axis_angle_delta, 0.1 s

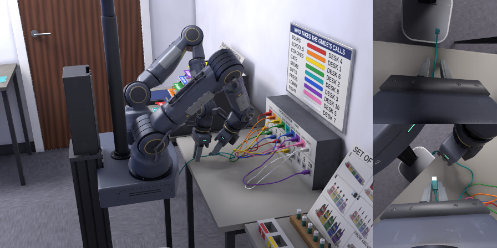R 343 -14 108, -38 32 -87, 65 76 -1, 14. L 289 108 22, -21 -1 -98, -3 100 0, 25. Base. Camera -92 -1559 938, 18 90 -40, 98 -21 -3

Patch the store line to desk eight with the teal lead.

right position: 0.0 0.0 0.0; gripper: 0.0
left position: 0.0 0.0 -0.4; rotation: 0.17 -0.98 0.13 0.1
base: 0.0 0.0 0.0
